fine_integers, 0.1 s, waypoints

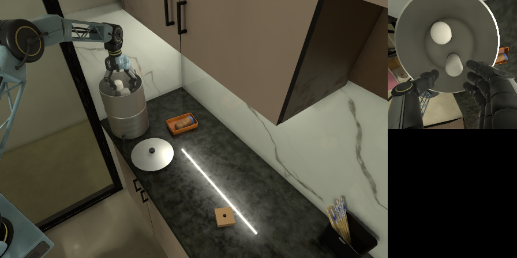R 863 289 341, 1 0 -100, 73 -68 1, 65, tips 0 -43 176, 30 39 178, 0 45 178, -30 39 178. Camera 161 -621 1141, 58 39 -72, 56 -83 1
86281,28929,34116,28742,12577,75,6454,0,-4303,17616,3034,3917,17806,0,4481,17819,-3034,3883,17817

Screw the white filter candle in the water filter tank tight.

86207,28518,34020,24100,20120,-6,5951,0,-4337,17635,3034,3961,17812,0,4181,17819,-3034,3943,17819
